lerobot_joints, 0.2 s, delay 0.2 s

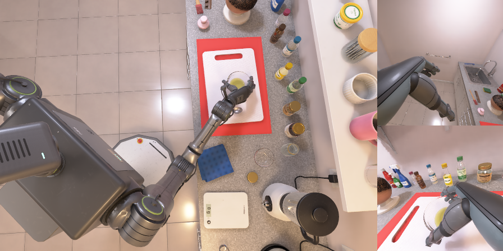R joints 20 -1 87 -5 -44 69, 781 -162 981, 56 55 -62, 73 -69 4, 114, tips 17 -12 147, 27 129 146, 3 122 149, -15 119 145, -33 115 126. L joints 39 139 138 96 -69 132, 425 414 1592, 62 -20 -76, -39 -92 -8, 114, tips 18 13 147, 25 -124 148, 5 -124 149, -15 -125 145, -33 -123 122. Torso joints 917. Camera 276 -262 2133, 14 11 -98, 66 -75 1
{"right_j1.pos": 20.0, "right_j2.pos": -1.1, "right_j3.pos": 86.6, "right_j4.pos": -5.4, "right_j5.pos": -43.9, "right_j6.pos": 68.7, "right_grip.pos": 100, "right_thumb_x.pos": 17.3, "right_thumb_y.pos": -12.4, "right_thumb_z.pos": 146.9, "right_index_x.pos": 26.8, "right_index_y.pos": 128.7, "right_index_z.pos": 145.8, "right_middle_x.pos": 3.0, "right_middle_y.pos": 121.8, "right_middle_z.pos": 148.7, "right_ring_x.pos": -15.4, "right_ring_y.pos": 119.1, "right_ring_z.pos": 145.2, "right_little_x.pos": -32.6, "right_little_y.pos": 115.3, "right_little_z.pos": 126.3, "left_j1.pos": 38.8, "left_j2.pos": 139.4, "left_j3.pos": 137.9, "left_j4.pos": 96.4, "left_j5.pos": -69.3, "left_j6.pos": 132.0, "left_grip.pos": 100, "left_thumb_x.pos": 17.9, "left_thumb_y.pos": 12.6, "left_thumb_z.pos": 147.0, "left_index_x.pos": 25.1, "left_index_y.pos": -124.1, "left_index_z.pos": 148.4, "left_middle_x.pos": 4.8, "left_middle_y.pos": -124.5, "left_middle_z.pos": 149.1, "left_ring_x.pos": -14.9, "left_ring_y.pos": -125.1, "left_ring_z.pos": 144.7, "left_little_x.pos": -33.4, "left_little_y.pos": -123.0, "left_little_z.pos": 122.4, "t1.pos": 916.8}

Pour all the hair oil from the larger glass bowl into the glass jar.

{"right_j1.pos": 18.9, "right_j2.pos": 6.1, "right_j3.pos": 96.3, "right_j4.pos": -2.7, "right_j5.pos": -52.8, "right_j6.pos": 73.9, "right_grip.pos": 92, "right_thumb_x.pos": 14.6, "right_thumb_y.pos": 32.5, "right_thumb_z.pos": 150.9, "right_index_x.pos": 22.2, "right_index_y.pos": 105.8, "right_index_z.pos": 150.8, "right_middle_x.pos": 7.1, "right_middle_y.pos": 91.8, "right_middle_z.pos": 147.7, "right_ring_x.pos": -14.9, "right_ring_y.pos": 115.3, "right_ring_z.pos": 145.9, "right_little_x.pos": -32.6, "right_little_y.pos": 115.3, "right_little_z.pos": 126.5, "left_j1.pos": 38.8, "left_j2.pos": 139.4, "left_j3.pos": 137.9, "left_j4.pos": 96.4, "left_j5.pos": -69.3, "left_j6.pos": 132.1, "left_grip.pos": 100, "left_thumb_x.pos": 17.9, "left_thumb_y.pos": 12.6, "left_thumb_z.pos": 147.0, "left_index_x.pos": 25.1, "left_index_y.pos": -124.1, "left_index_z.pos": 148.4, "left_middle_x.pos": 4.8, "left_middle_y.pos": -124.5, "left_middle_z.pos": 149.1, "left_ring_x.pos": -14.9, "left_ring_y.pos": -125.1, "left_ring_z.pos": 144.7, "left_little_x.pos": -33.4, "left_little_y.pos": -122.9, "left_little_z.pos": 122.4, "t1.pos": 916.9}
